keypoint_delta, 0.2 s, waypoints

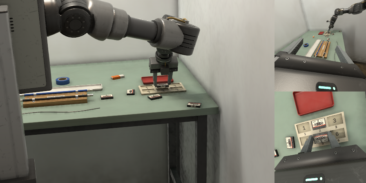R 81 591 1812, -5 90 42, 99 0 11, 49. L -602 404 1637, 90 7 42, 37 34 -86, 110. Camera 631, -1 33 94, 100 4 0

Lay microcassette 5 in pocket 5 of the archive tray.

R500506500510501501490500499 L500500500
